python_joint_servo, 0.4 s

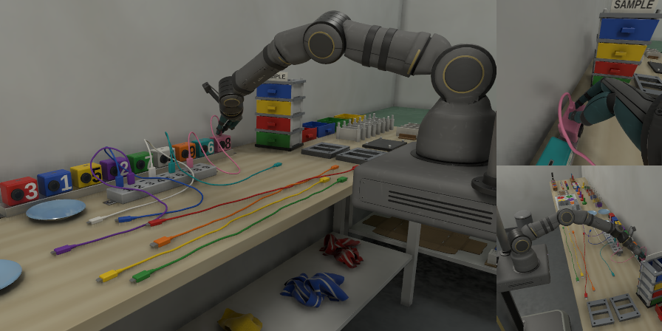R joints -17 69 -23 56 138 -36 -30, 726 -56 81, 68 1 -74, -1 -100 -3, 2, tips 11 28 105, 13 47 106, 6 38 53. Torso joints 537. Base. Camera -166 884 326, 62 -74 -26, -77 -64 0
arm.servo_j([-0.289, 1.203, -0.402, 0.970, 2.404, -0.626, -0.525])
arm.gripper.move(0.002)
arm.move_thumb(0.011, 0.028, 0.105)
arm.move_index(0.013, 0.047, 0.106)
arm.move_middle(0.006, 0.038, 0.053)
torso.move(0.537)
base.move(0.000, 0.000, 0.000)

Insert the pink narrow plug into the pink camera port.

arm.servo_j([-0.286, 1.223, -0.402, 0.958, 2.402, -0.623, -0.517])
arm.gripper.move(0.000)
arm.move_thumb(0.013, 0.049, 0.097)
arm.move_index(0.017, 0.028, 0.097)
